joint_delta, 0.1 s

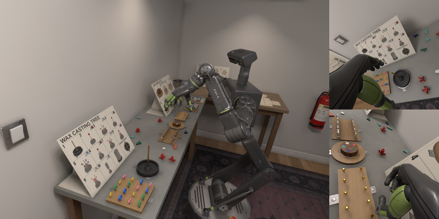R joints 71 82 -81 110 106 -47 -14, 422 -305 70, -14 20 -97, 81 59 1, 14, tips 17 26 107, 17 67 108, 6 44 75, -10 40 66, -21 39 60. L joints 82 68 -31 104 78 -109 26, 433 388 359, 0 0 -100, -100 -1 0, 96, tips 15 12 123, 21 -106 124, 4 -106 125, -13 -107 122, -28 -104 102. Torso joints 420. Base. Camera 463 1284 736, 4 -92 -40, -100 -7 7

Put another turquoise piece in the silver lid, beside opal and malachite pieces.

R498508500502507502491501t500500500i500500499m500500500r500500500l500500499 L506498501508502493508500 B509537561
